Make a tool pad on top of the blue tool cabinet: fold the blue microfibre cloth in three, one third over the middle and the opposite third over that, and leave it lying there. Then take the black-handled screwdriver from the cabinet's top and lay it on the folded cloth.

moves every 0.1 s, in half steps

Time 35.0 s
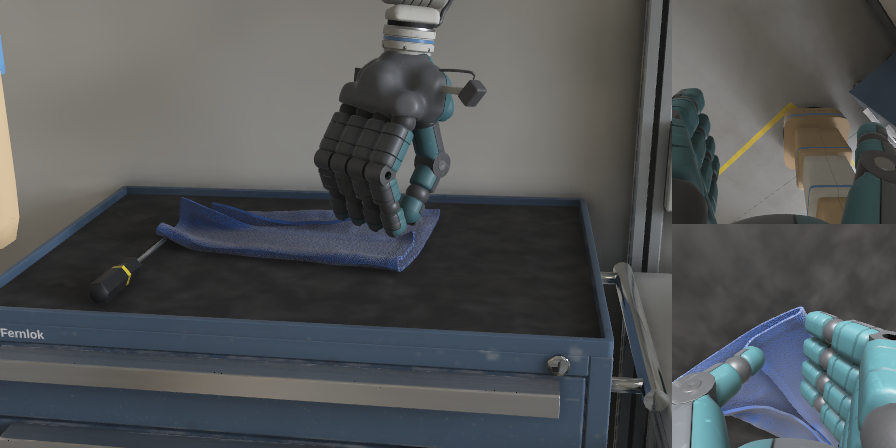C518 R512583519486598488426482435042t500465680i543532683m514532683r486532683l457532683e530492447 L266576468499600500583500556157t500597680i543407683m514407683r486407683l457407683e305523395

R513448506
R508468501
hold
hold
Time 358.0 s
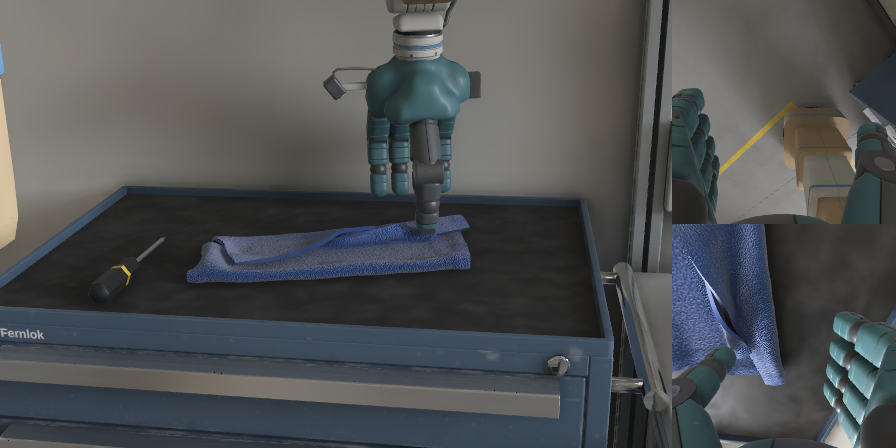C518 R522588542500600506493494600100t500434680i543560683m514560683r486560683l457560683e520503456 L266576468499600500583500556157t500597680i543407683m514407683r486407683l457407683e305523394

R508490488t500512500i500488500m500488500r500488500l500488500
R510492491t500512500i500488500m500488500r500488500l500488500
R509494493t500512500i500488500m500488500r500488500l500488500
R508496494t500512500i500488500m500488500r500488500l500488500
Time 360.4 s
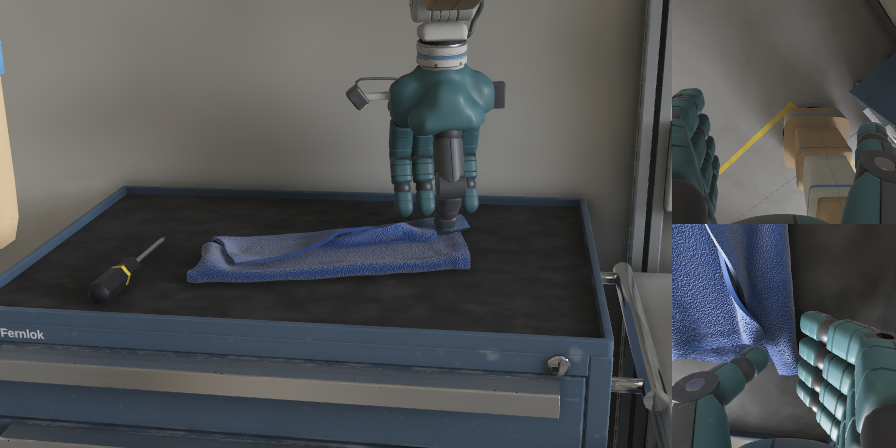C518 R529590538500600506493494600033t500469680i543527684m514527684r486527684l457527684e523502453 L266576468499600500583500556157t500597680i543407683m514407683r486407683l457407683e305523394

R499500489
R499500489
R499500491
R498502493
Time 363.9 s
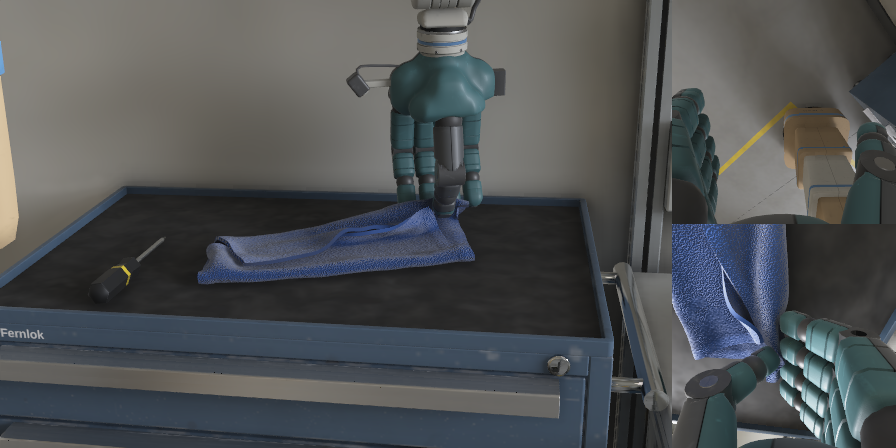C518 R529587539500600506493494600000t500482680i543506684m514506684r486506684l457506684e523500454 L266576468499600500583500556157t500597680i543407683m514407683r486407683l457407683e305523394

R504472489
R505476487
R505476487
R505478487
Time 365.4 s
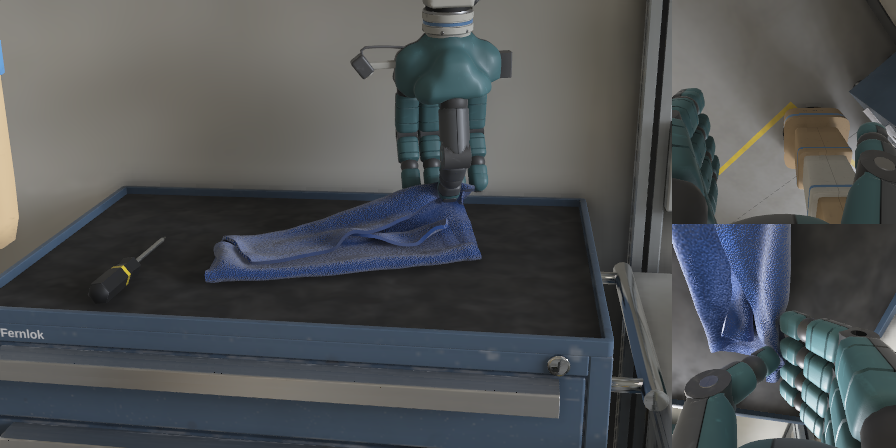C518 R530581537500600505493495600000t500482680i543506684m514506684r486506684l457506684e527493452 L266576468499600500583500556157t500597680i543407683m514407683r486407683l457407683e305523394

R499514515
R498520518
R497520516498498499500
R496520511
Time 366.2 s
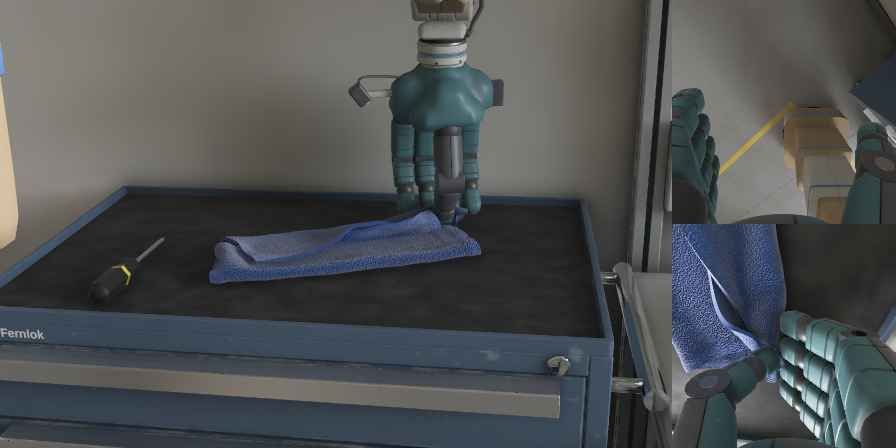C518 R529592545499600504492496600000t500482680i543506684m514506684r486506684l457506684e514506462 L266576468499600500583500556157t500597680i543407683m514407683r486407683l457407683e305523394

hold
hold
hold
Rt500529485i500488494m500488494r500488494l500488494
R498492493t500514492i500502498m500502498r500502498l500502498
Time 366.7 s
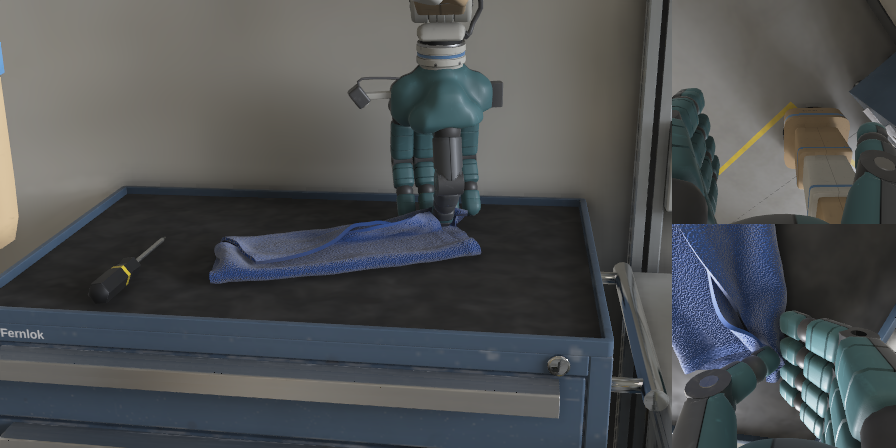C518 R529592545500600505492495600000t500482680i543506684m514506684r486506684l457506683e514506462 L266576468499600500583500556157t500597680i543407683m514407683r486407683l457407683e305523394

R498490493t500487499i500520500m500520500r500520500l500520500
R501488492t500470500i500536500m500536500r500536500l500536500
R499490491t500464501m500534500r500534500
R499490491t500473501i500523500m500524500r500524500l500523500
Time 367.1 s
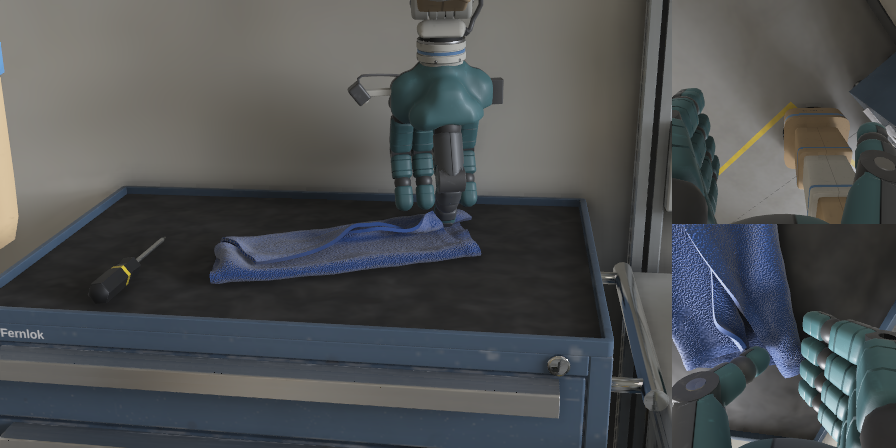C518 R529591545500600505492495600045t500465680i543536684m514536684r486536684l457536684e515505461 L266576468499600500583500556157t500597680i543407683m514407683r486407683l457407683e305523394

R498490493t500485500
R498486493t500494500
R499472491500502500500i500502500m500502500r500502500l500502500
R500456487500506500500
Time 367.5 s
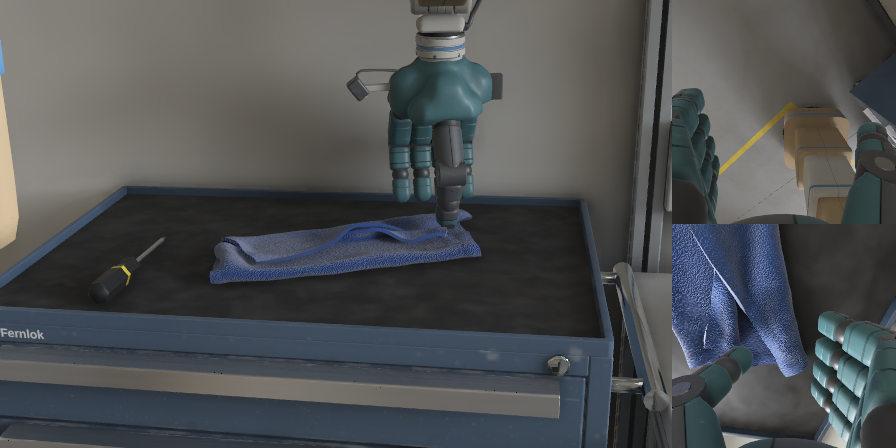C518 R529588544500600505493495600069t500451680i543546684m514546684r486546684l457546684e517503460 L266576468499600500583500556157t500597680i543407683m514407683r486407683l457407683e305523394

R497448472500520500500
R492450455497536501500
R489456447497552503500
R488464449497564503500
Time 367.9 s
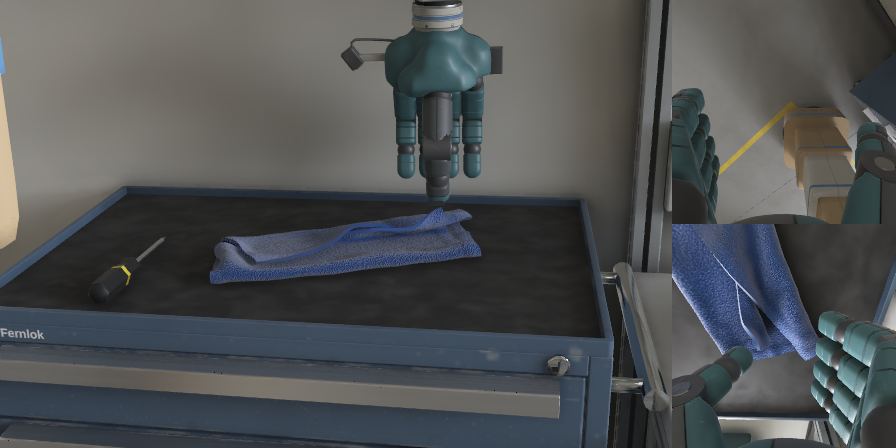C518 R528579537501600503519497598069t500451680i543546684m514546684r486546684l457546684e526492453 L266576468500600500583500556157t500597680i543407683m514407683r486407683l457407683e304523394

R490474456497570503500
R490480467499572504500
R491484471501574504500
R491486476501574503500
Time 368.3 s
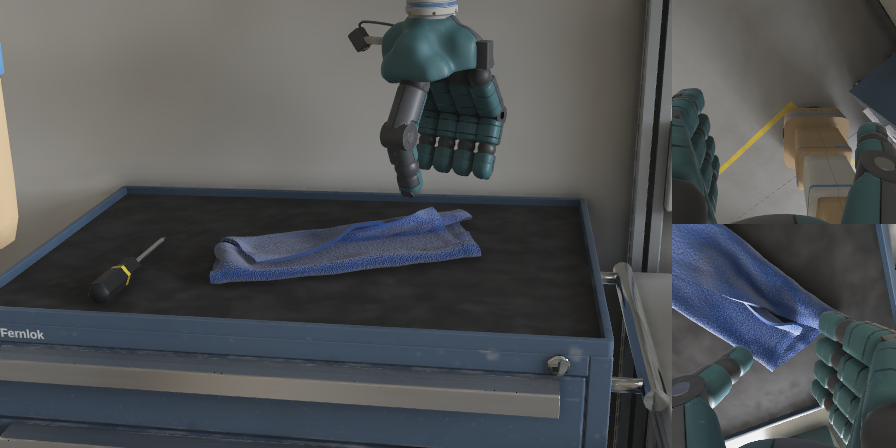C518 R525575530500600501562499579069t500451680i543546684m514546684r486546684l457546684e531482449 L266576468500600500583500556157t500597680i543407683m514407683r486407683l457407683e304523394

R493488478499572502500
R491488482499572502500
R492490487501572503500
R494492492502572501500
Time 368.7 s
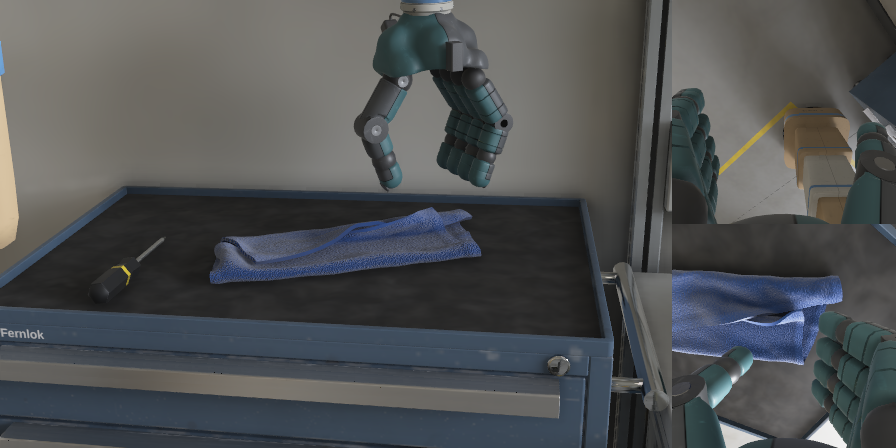C518 R523574527500600500596500527069t500451680i543546684m514546684r486546684l457546684e532477448 L266576468499600500583500556157t500597680i543407683m514407683r486407683l457407683e305523394

R496492494502574501500
R494494498501574503500
R497494503501572503500
R497498509500572500500
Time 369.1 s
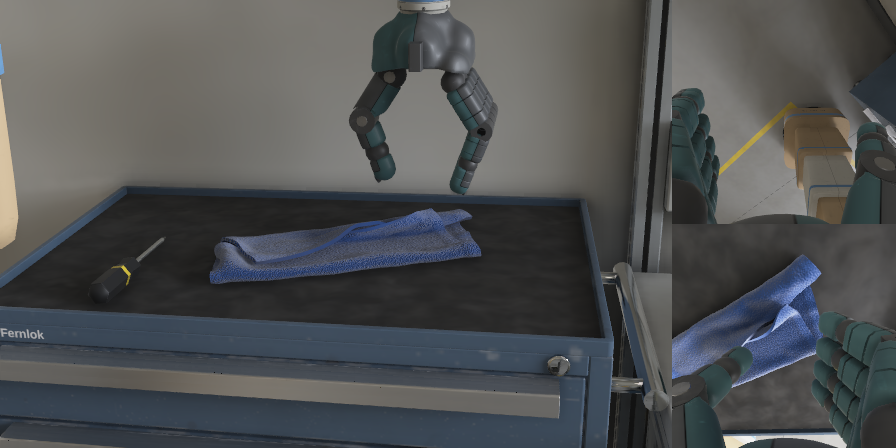C518 R523574527500600501597500478069t500451680i543546684m514546684r486546684l457546684e531478448 L266576468499600500583500556157t500597680i543407683m514407683r486407683l457407683e305523394

R496502518500572500500
R497506522502572501500
R498510531502568501500
R498514535502562501500
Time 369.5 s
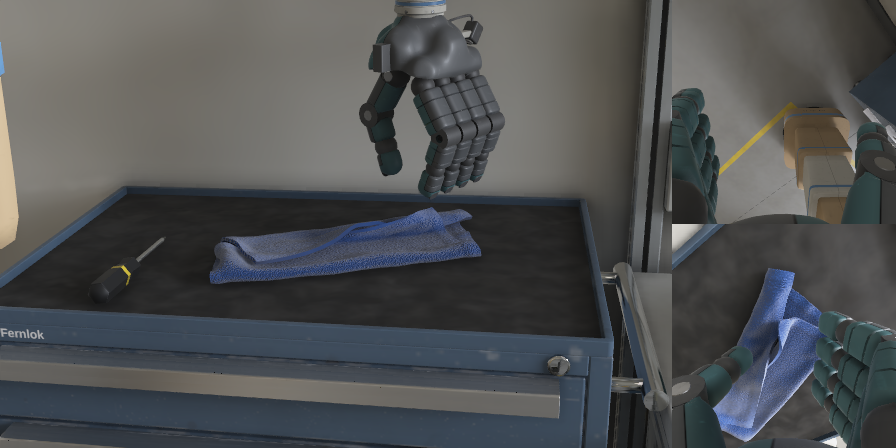C518 R522576534500600500567500425069t500451680i543546684m514546684r486546684l457546684e528489452 L266576468499600500583500556157t500597680i543407683m514407683r486407683l457407683e305523394

R498512531500548500500
R499508521501534498500
R499502508503518499500
hold
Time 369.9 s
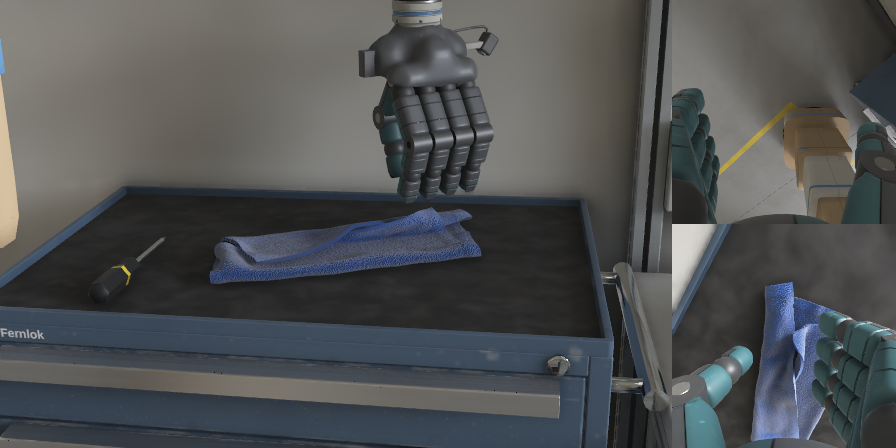C518 R522579540499600500543500410069t500451680i543546684m514546684r486546684l457546684e522497457 L266576468499600500583500556157t500597680i543407683m514407683r486407683l457407683e305523394

hold
hold
R489508490497502497500
R475524485491504495500
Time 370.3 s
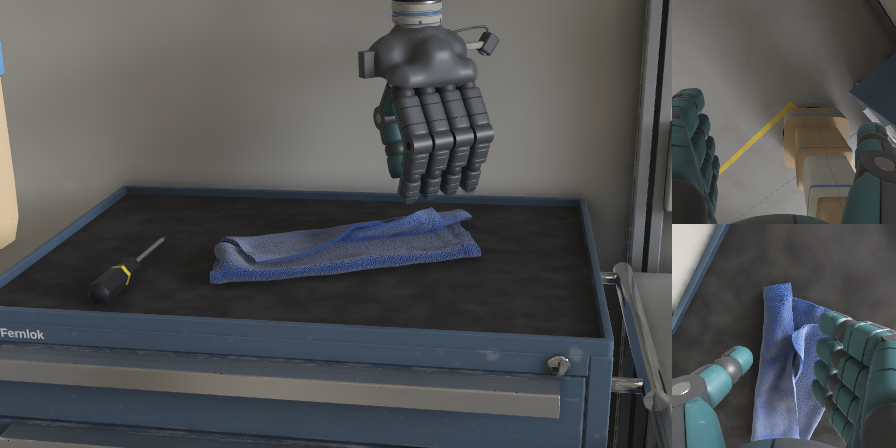C518 R521580539500600499543499410069t500451680i543546684m514546684r486546684l457546684e522498457 L266576468499600500583500556157t500597680i543407683m514407683r486407683l457407683e304523394

R472532484489504494500
R476530483491502495500
R486526487495502496500
R495524490
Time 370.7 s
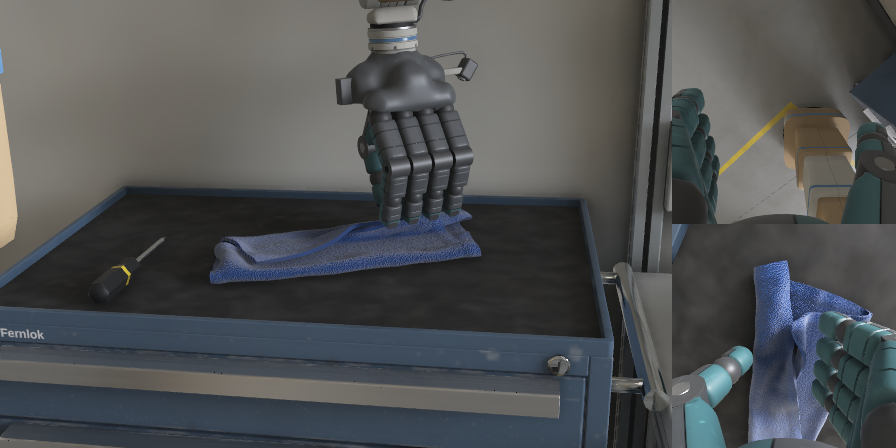C518 R516587537504600493541492409069t500451680i543546684m514546684r486546684l457546684e517506459 L266576468499600500583500556157t500597680i543407683m514407683r486407683l457407683e305523394

R498522493500500500500
R499518496
R499508496
hold
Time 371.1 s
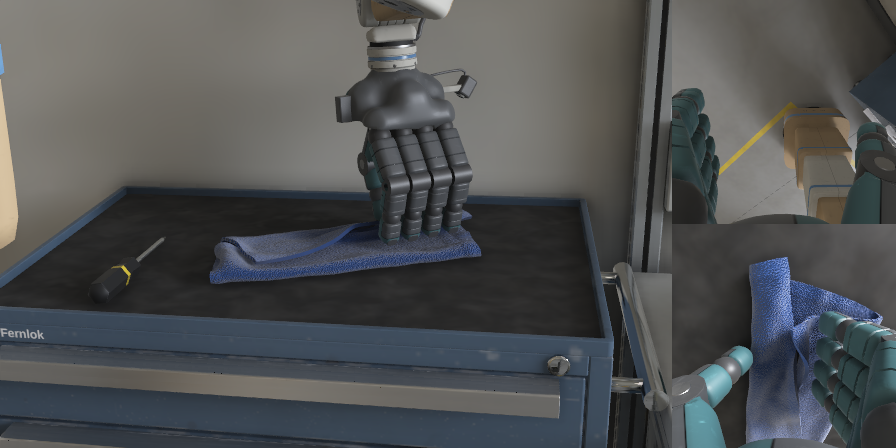C518 R516592537504600492541491409069t500451680i543546684m514546684r486546684l457546684e515509459 L266576468499600500583500556157t500597680i543407683m514407683r486407683l457407683e305523394

hold
hold
R499494497t500505500i500495500m500495500r500495500l500495500
R497494501
R497496501t500505500i500495500m500495500r500495500l500495500
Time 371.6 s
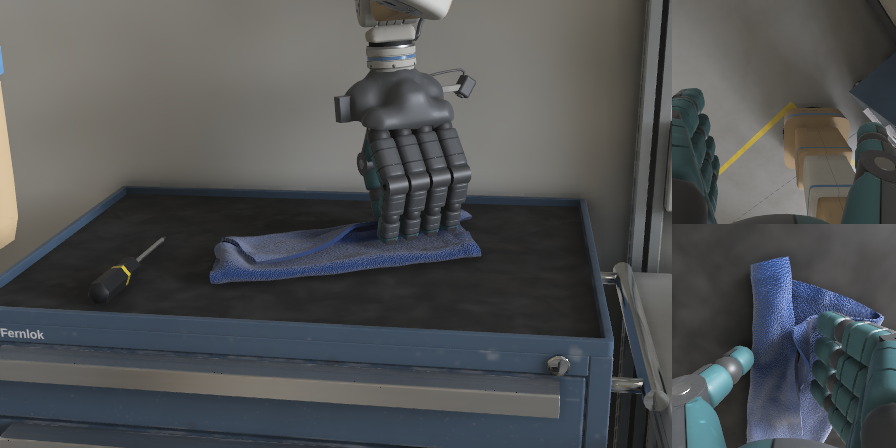C518 R516592537504600492541491409066t500452680i543544684m514544684r486544684l457544684e514509460 L266576468499600500583500556157t500597680i543407683m514407683r486407683l457407683e305523394

R498496499t500505500i500495500m500495500r500495500l500495500
R498494499t500505500i500495500m500495500r500495500l500495500
R497494501t500505500i500495500m500495500r500495500l500495500
Rt500505500i500495500m500495500r500495500l500495500
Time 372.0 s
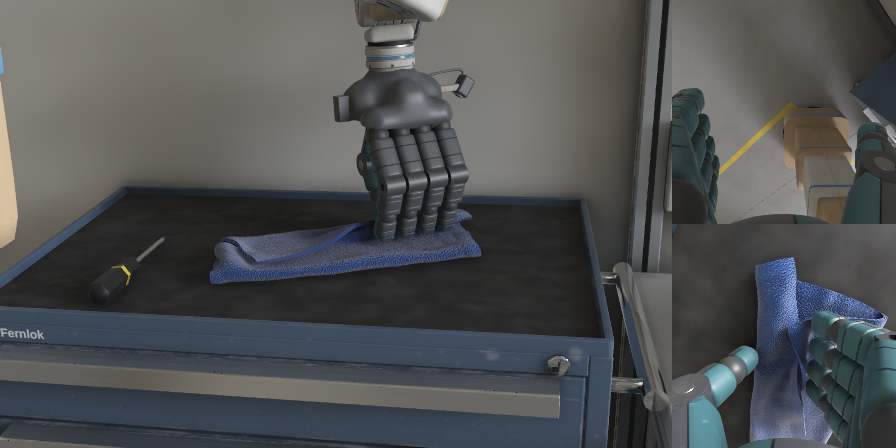C518 R516592538504600492541491409054t500458681i543538684m514538684r486538684l457538684e513509460 L266576468499600500583500556157t500597680i543407683m514407683r486407683l457407683e305523394

R498496499t500505500i500495500m500495500r500495500l500495500
R498496499t500505500i500494500m500494500r500494500l500494500
R496494501t500505500i500494500m500494500r500494500l500494500
R496494501t500506500i500494500m500494500r500494500l500494500
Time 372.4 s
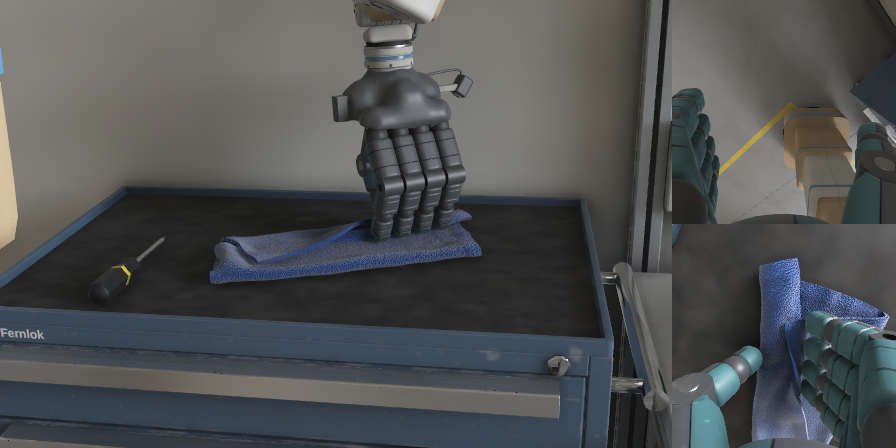C518 R515592539504600492541491409044t500462681i543532684m514532684r486532684l457532684e512510461 L266576468499600500583500556157t500597680i543407683m514407683r486407683l457407683e305523394

R496494499t500506500i500494500m500494500r500494500l500494500
R498496499t500506500i500495500m500495500r500495500l500495500
R498494499t500506500i500495500m500495500r500495500l500495500
R498494499t500506500i500495500m500495500r500495500l500495500
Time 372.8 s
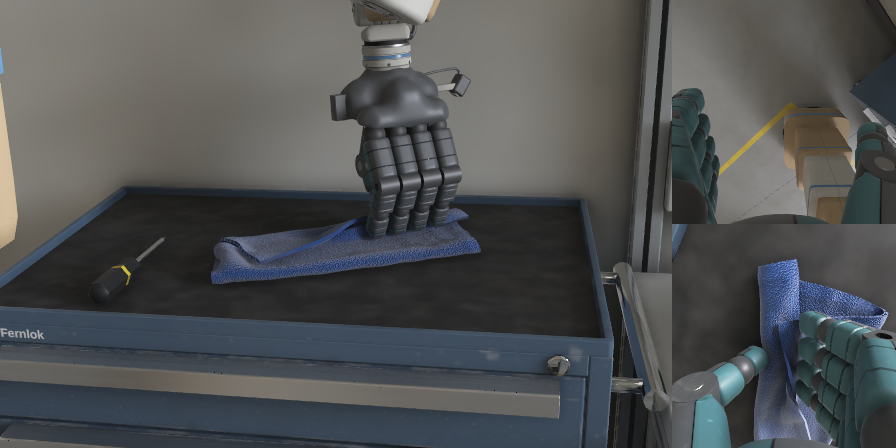C518 R515592540504600492541491409031t500468681i543525684m514525684r486525684l457525684e511510462 L266576468499600500583500556157t500597680i543407683m514407683r486407683l457407683e305523394

R498492499t500506500i500495500m500495500r500495500l500495500
R496492501t500506500i500495500m500495500r500495500l500495500
R496490501t500506500i500495500m500495500r500495500l500495500
R498490499t500505500i500495500m500495500r500495500l500495500
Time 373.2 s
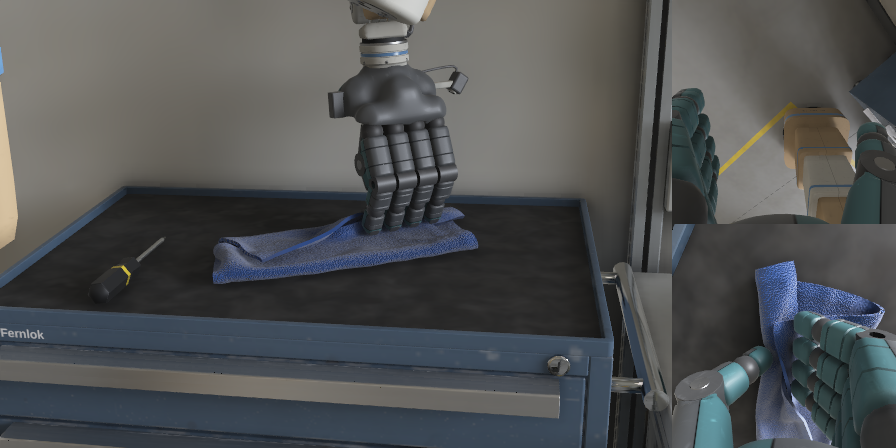C518 R514591541504600492541491409020t500474681i543520684m514520684r486520684l457520684e510510463 L266576468499600500583500556157t500597680i543407683m514407683r486407683l457407683e305523394

R498490499t500505500i500494500m500494500r500494500l500494500
R498488499t500505500i500494500m500494500r500494500l500494500
R498488499t500505500i500494500m500494500r500494500l500494500
R497488501t500506500i500494500m500494500r500494500l500494500
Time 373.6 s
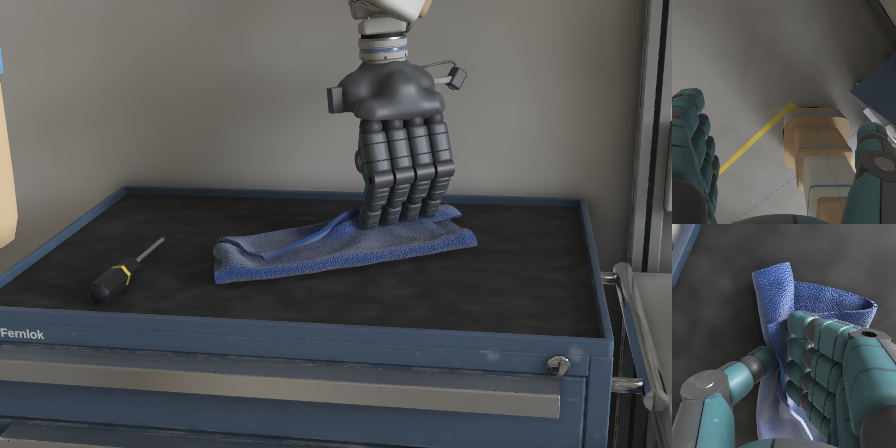C518 R514590542504600492541491409010t500478681i543514684m514514684r486514684l457514684e510509464 L266576468499600500583500556157t500597680i543407683m514407683r486407683l457407683e305523394

R496490501t500506500i500494500m500494500r500494500l500494500
R496490499t500506500i500494500m500494500r500494500l500494500
R498490499t500506499i500494499m500494499r500494499l500494499
R499492497t500507497i500496498m500496498r500496498l500496498
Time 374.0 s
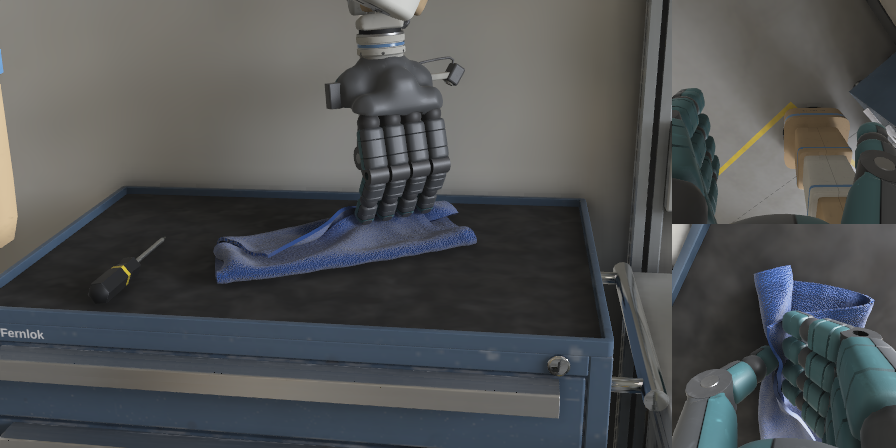C518 R513589543504600492541491409002t500481681i543509684m514509685r486509685l457509684e509509465 L266576468499600500583500556157t500597680i543407683m514407683r486407683l457407683e305523394

Rt500519492i500491496m500491496r500491496l500491496
Rt500529485i500487494m500487494r500487494l500487494
Rt500531484i500486494m500486494r500486494l500486494
Rt500531484
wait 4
R499496496
R499500496502500501500
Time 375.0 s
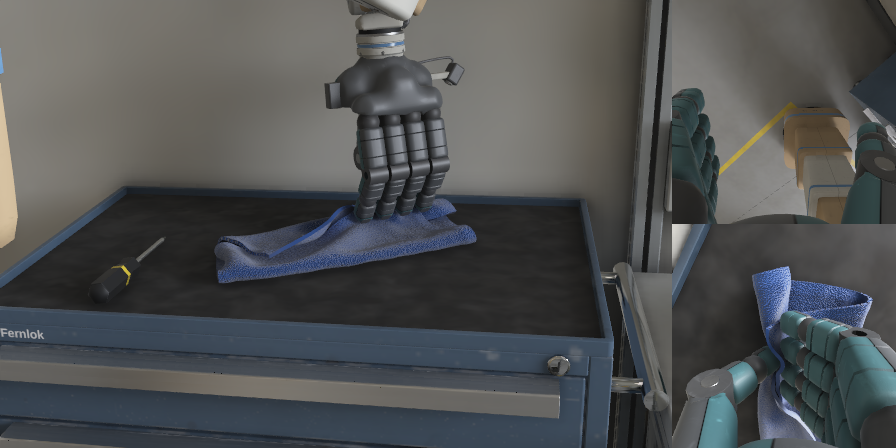C518 R513589543504600493541492409000t500483681i543507684m514507684r486507684l457507684e509509465 L266576468499600500583500556157t500597680i543407683m514407683r486407683l457407683e305523394

R500504494
R500506494504500501500
R499506496
R499504496504500501500
